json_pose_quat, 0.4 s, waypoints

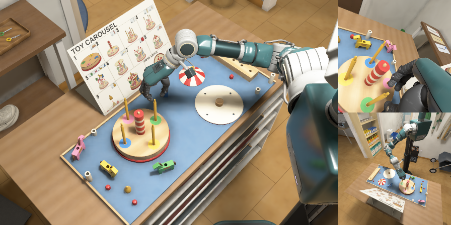R 419 -386 202, 1 6 -100, 96 27 2, 26, tips 15 27 124, 24 67 126, 6 67 125, -10 40 66, -21 39 59. Base. Camera 392 365 1193, -1 -56 -83, -100 2 1
{"arm": {"position": [0.419, -0.386, 0.202], "rotation": [0.016, -0.603, -0.797, -0.027], "gripper": 0.026, "thumb": [0.015, 0.027, 0.124], "index": [0.024, 0.067, 0.126], "middle": [0.006, 0.067, 0.125], "ring": [-0.010, 0.040, 0.066], "little": [-0.021, 0.039, 0.059]}, "base": [0.000, 0.000, 0.000]}

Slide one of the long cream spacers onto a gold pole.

{"arm": {"gripper": 0.044, "thumb": [0.015, 0.005, 0.126], "index": [0.021, 0.091, 0.127], "middle": [0.005, 0.047, 0.102], "ring": [-0.010, 0.040, 0.065]}}
